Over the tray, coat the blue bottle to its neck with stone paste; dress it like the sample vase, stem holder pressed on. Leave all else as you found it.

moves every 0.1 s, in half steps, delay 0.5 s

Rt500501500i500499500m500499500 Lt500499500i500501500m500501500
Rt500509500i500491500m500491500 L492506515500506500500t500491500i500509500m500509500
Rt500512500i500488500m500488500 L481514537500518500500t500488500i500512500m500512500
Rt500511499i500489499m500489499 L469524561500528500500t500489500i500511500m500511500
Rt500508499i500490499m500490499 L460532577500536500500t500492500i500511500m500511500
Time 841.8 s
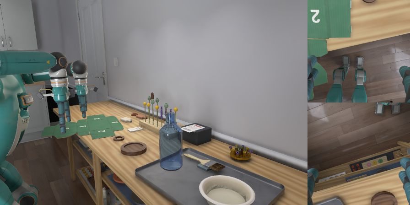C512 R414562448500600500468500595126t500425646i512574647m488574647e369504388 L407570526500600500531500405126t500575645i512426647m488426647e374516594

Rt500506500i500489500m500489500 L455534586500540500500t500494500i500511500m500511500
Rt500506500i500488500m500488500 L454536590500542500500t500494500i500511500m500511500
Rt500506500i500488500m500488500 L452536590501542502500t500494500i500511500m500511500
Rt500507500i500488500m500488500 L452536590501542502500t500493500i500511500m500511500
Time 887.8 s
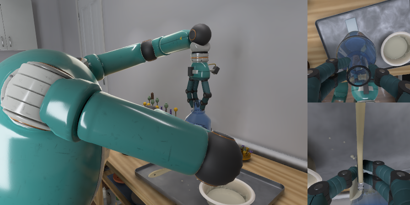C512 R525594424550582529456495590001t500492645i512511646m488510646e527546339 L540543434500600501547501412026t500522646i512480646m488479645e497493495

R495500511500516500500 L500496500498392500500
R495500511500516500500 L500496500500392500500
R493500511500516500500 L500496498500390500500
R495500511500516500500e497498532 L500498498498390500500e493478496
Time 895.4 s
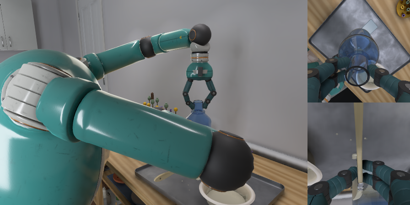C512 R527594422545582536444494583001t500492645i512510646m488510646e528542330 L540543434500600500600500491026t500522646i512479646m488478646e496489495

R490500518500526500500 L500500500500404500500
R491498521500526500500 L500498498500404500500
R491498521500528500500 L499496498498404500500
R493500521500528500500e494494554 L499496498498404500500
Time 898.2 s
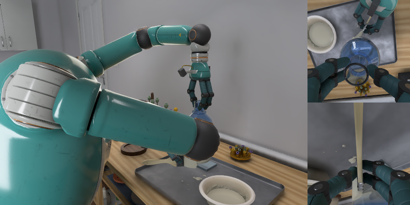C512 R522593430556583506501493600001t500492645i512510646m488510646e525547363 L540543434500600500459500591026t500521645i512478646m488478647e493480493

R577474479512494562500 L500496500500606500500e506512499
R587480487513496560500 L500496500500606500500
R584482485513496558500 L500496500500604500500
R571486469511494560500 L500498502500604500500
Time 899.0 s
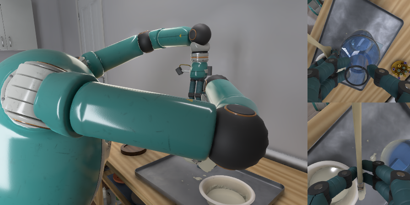C512 R539580409481596522508479597001t500492645i512510646m488510646e529530325 L540543434499600500555501584026t500521645i512479646m488478647e494484494

R509546461500496525500e502510525 L498498500500608498500
R504558482e498518524 L498498500500608498500
R501562494500500502500e495524519 L500496500500608500500
R500558500 L500496500500606500500
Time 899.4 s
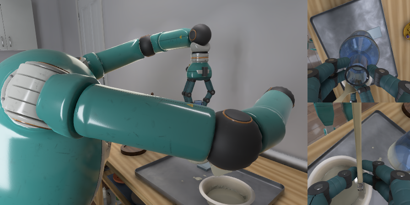C512 R549578397441576526514478596001t500492645i512510646m488510646e530533329 L540543434499600500598501520026t500521645i512479646m488478647e496488494

R500550500 L500498500500606500500
R500530502 L498498500500608500500
L498496500500608500500
L500496500500608500500
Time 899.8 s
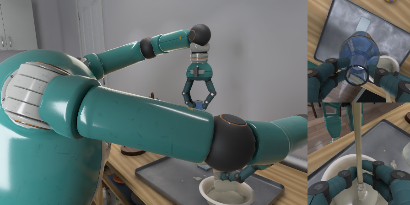C512 R550587389429566526515479597001t500492645i512510646m488510646e530537334 L540543434500600500583500444026t500521645i512479646m488478647e496491495

L500498500500608500500
L500498500498608500500e501508502
L500496500498602500500
L500496500500568500500
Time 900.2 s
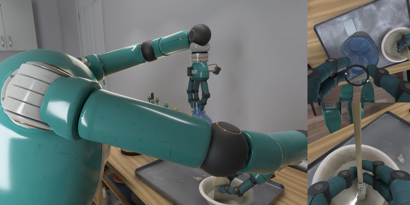C512 R550596389429566526515479597001t500492645i512510646m488510646e529541338 L540543434500600500518500402026t500521645i512479646m488478647e497494495

hold
L500498500500504500500t500470486m500525489
hold
hold
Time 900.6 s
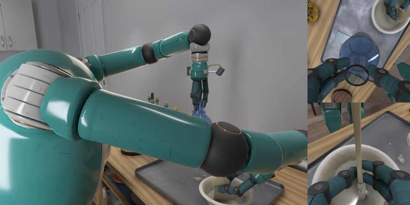C512 R550596389429566526515479597001t500492645i512510646m488510646e529541338 L540543434500600500442500418026t500521645i512479646m488478647e498497495

hold
hold
hold
hold
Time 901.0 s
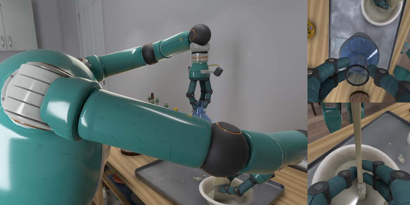C512 R550596389429566526515479597001t500492645i512510646m488510646e529541338 L540543434500600500427500432026t500521646i512479646m488478647e498497495

hold
R500474498 L500496500500538500500
R499446498 L500496500500576500500
R498420501501498496500 L498496500500590500500
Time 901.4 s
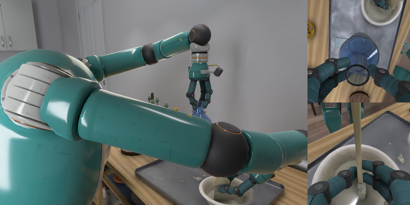C512 R550596389429566525515479597001t500492645i512510646m488510646e529541338 L540543434500600500427500432026t500522646i512479646m488478646e498497495

R492414506501496488500 L498498500500590500500
R483438519503492470500e501458451 L498498500500590500500
R475474529507486454500 L500498500500590500500
R471494534508482447500 L500496500500590500500e500502500
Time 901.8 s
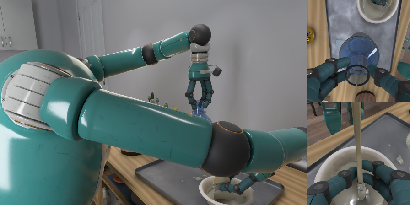C512 R550592389429566525515479597001t500492645i512510646m488510646e529541337 L540543434500600500415500447026t500522646i512479646m488478646e498498495

R471500536509482445500 L500496500500590500500
R469502536509484445500 L500496500500590500500
R469504536508484447500 L500498500500584500500
R469504536506482446500 L498498500500552500500
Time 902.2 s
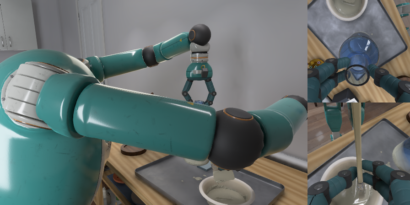C512 R548579392440576523507476597001t500492645i512510646m488510646e530533328 L540543434500600500401500511026t500522646i512479646m488478646e499500495

R471504536507482444500 L498498500500520500500
R471504534507482444500
R469506534507482444500
R469506534509482445500
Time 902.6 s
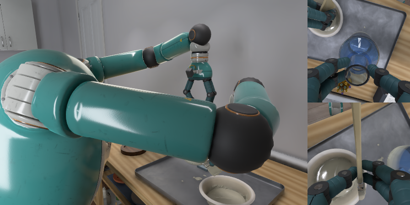C512 R543579400472593523483472595001t500492645i512510646m488510646e528529320 L540543434500600500428500570026t500522646i512479646m488478646e499501495

R471506536508484447500
R473504537506488456500
R472502539504490466500
R475500537501494478500
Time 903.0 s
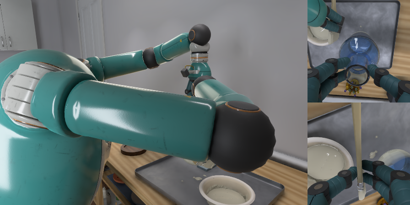C512 R537580407509596526460479589001t500492645i512510646m488510646e528528318 L540543434500600500441500580026t500522646i512479646m488478646e499502495

R475500535500500490500 L500496500500492500500
R482498525501504496500 L500496500500454500500
R489498512500508498500 L500498498498414500500
R492500506500510500500 L500498498498396500500
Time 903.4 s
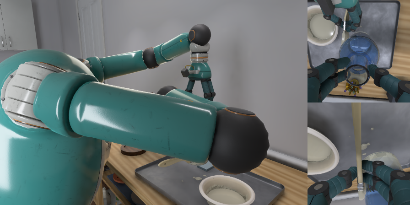C512 R531581416538586534445492583001t500492645i512510646m488510646e529531323 L540543434500600500440500580026t500522646i512479646m488478646e499502495

R494500507500510500500 L500498498500392500500e495486503
R494500507500510500500 L500496500500390500500
R494500507500510500500 L500496500498390500500
R494500507498510500500 L498498500498390500500
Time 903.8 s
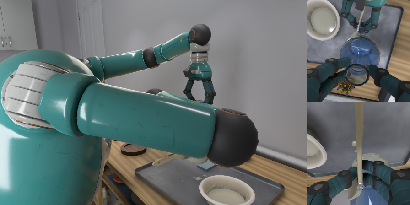C512 R527581422545583534445496584001t500492645i512510646m488510646e530534333 L540543434500600500424500565026t500522646i512479646m488478646e499501495

R494500507498510500500 L499496498500390500500
R494500507500510500500 L500496498500390500500
R494500507500512500500 L500496498500390498500t500469485i500525489m500524491
R494500507500510500500 L500496498499392498500
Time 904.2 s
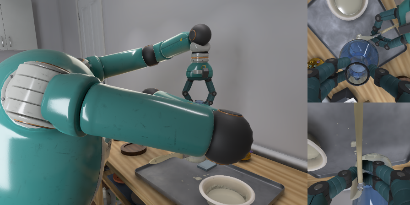C512 R526581423547583530452495588001t500492645i512510646m488510646e531535338 L540543434500600500400500490026t500522646i512479646m488479646e499499495

R496498507500510500500 L498496500498392500500e495484503
R496500509500510500500 L498498500498390500500
R494500509500510500500e498496524 L500496498498390500500
R494498507500510500500e499488522 L500496500498392500500
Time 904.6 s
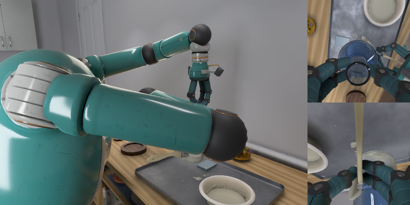C512 R525581424550583526460496591001t500492645i512510646m488510646e530537343 L540543434500600501439500421026t500522646i512479646m488479645e498497495

R496498507500510500500e501486523 L500496498498390500500
R496500509500510500500e503486523 L498500500498390500500
R496500509500510500500e502484525 L500498500500390500500
R496500507500510500500e501484523 L500496500500392500500
